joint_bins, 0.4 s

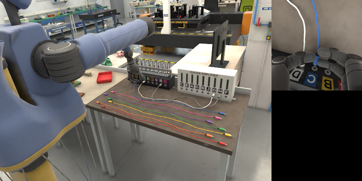R joints 94 4 -117 72 -73 3 60, 879 33 44, 9 -17 -98, -14 97 -18, 3, tips 0 -14 158, 15 11 159, -15 12 160. Torso joints 791. Base. Camera -346 -898 779, 70 55 -47, 57 -81 -10

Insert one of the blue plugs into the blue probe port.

127 127 128 126 127 128 128 0 128 128 128 128 128 128 128 128 128 128 128 128 128
